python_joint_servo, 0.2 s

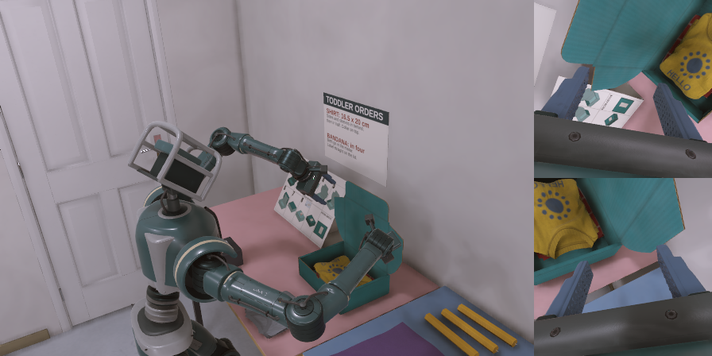R joints 82 66 -70 88 -70 58 -69, 581 -301 251, 52 56 -64, 85 -24 47, 71. L joints 130 5 -108 82 89 -73 6, 556 -32 358, 68 2 -73, -69 -31 -65, 72. Torso joints 357. Base. Camera -196 -1232 1055, 37 84 -41, 90 -43 -8
right.servo_j([1.436, 1.151, -1.222, 1.532, -1.220, 1.018, -1.202])
right.gripper.move(0.071)
left.servo_j([2.265, 0.087, -1.882, 1.439, 1.549, -1.274, 0.113])
left.gripper.move(0.072)
torso.move(0.357)
base.move(0.000, 0.000, 0.000)

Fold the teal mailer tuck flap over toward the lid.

right.servo_j([1.422, 1.148, -1.206, 1.479, -1.144, 1.034, -1.159])
left.servo_j([2.249, 0.064, -1.879, 1.369, 1.547, -1.273, 0.010])
left.gripper.move(0.075)
